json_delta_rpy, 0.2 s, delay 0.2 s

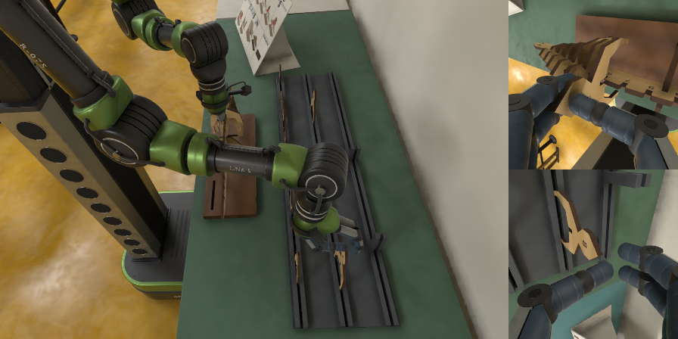R 586 -383 152, 50 -15 -85, 87 10 49, 5, tips 0 9 136, 12 31 147, -12 31 146. L 324 -4 215, 0 53 -85, 1 -85 -53, 0, tips 0 -12 132, 12 -23 150, -12 -23 151. Base. Camera 451 -653 810, -6 59 -80, 100 0 -7

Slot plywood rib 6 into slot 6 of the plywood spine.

{"left": {"position": {"x": -0.1, "y": -0.3, "z": -5.1}}}
